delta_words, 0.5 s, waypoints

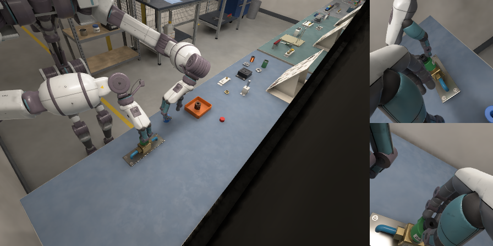R -131 678 509, 0 100 1, 61 1 -79, 17, tips 20 38 153, 34 75 154, 9 76 154. L -2 639 632, 1 100 -1, 73 0 68, 52, tips 21 -22 153, 30 -94 155, 6 -94 155. Camera 804, 7 75 66, 100 -9 0

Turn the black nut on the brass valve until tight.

R right 1 up 1 tipnear 1 cw 1 tipleft 1 close 14t504512497i499495498m500497499 L left 1 near 1 close 1t500499500i500500500m500500500
